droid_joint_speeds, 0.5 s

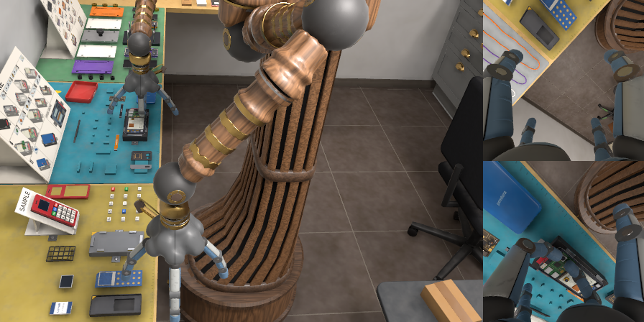R joints 58 76 -127 135 53 -76 -3, 392 -190 855, 0 0 -100, 0 100 0, 14, tips 0 -17 164, 124 0 174, 0 16 164, -123 0 173. L joints 107 124 -133 122 -75 39 -95, 262 686 1020, 0 0 -100, 0 -100 0, 195, tips 0 110 179, 110 0 179, 0 -110 179, -110 0 179. Torso joints 415. Base. Camera 255 1367 1937, -13 -76 -64, -99 9 9

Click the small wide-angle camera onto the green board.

[0.00, 0.02, 0.03, 0.03, 0.03, -0.02, 0.00, 0.93, 0.000, 0.000, 0.000, 0.024, 0.000, -0.020, 0.000, -0.003, 0.000, -0.021, 0.000, -0.015, 0.00, 0.00, 0.00, 0.00, 0.00, 0.00, 0.00, 0.00, 0.000, 0.000, 0.000, 0.000, 0.000, 0.000, 0.000, 0.000, 0.000, 0.000, 0.000, 0.000, 0.000, 0.000, 0.000, 0.000]
